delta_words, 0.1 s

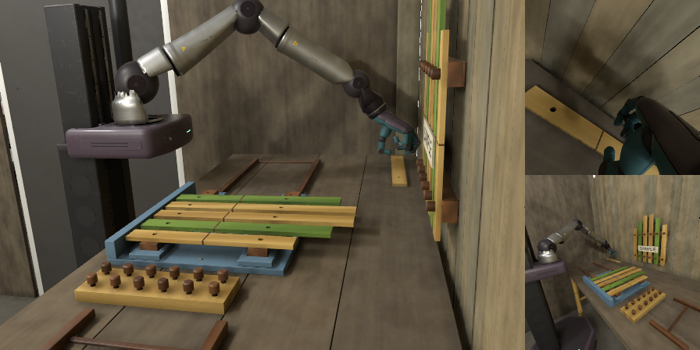R 365 320 1326, 0 100 0, 97 0 -23, 21, tips 16 22 106, 17 72 108, 6 43 74, -10 40 66, -21 39 59. Base. Camera 362, -1 26 97, 100 5 0

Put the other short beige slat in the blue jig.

R down 7 near 1 tipaway 0 open 1t500500500i500500500m500500500r500500500l500500500 B500500500
